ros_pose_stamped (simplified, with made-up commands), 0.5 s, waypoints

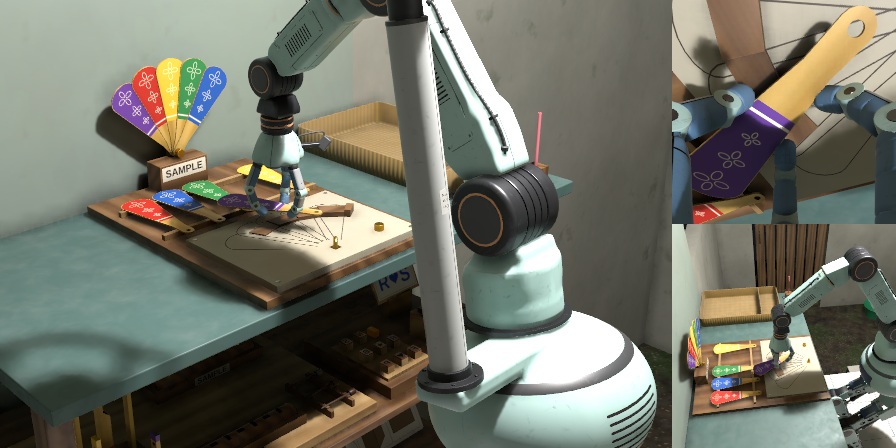R 468 8 77, 1 0 -100, -56 83 -1, 48, tips 0 -32 147, 27 17 146, -26 17 146. Base. Camera -823 1080 773, 67 -63 -40, -69 -73 -1
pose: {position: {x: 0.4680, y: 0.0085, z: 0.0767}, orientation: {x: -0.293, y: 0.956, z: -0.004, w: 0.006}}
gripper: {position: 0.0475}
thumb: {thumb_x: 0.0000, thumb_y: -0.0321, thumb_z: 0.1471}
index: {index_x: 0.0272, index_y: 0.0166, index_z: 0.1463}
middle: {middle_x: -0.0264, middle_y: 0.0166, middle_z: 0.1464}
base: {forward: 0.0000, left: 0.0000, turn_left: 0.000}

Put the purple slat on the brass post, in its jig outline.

pose: {position: {x: 0.3856, y: 0.0435, z: 0.0705}, orientation: {x: -0.389, y: 0.921, z: -0.003, w: 0.003}}
gripper: {position: 0.0324}
thumb: {thumb_x: 0.0000, thumb_y: -0.0273, thumb_z: 0.1459}
index: {index_x: 0.0265, index_y: 0.0140, index_z: 0.1465}
middle: {middle_x: -0.0252, middle_y: 0.0130, middle_z: 0.1456}
base: {forward: -0.0001, left: -0.0001, turn_left: 0.000}
